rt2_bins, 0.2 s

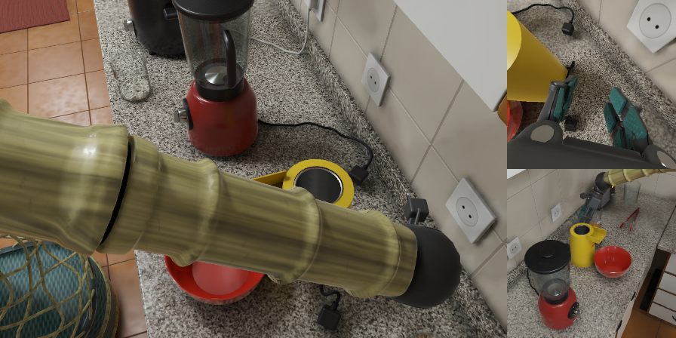R 881 -504 159, 31 38 -87, 60 -79 -13, 57. Camera 580 -730 788, 19 58 -79, 95 -30 1

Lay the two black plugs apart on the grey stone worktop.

0 157 151 134 120 133 119 125
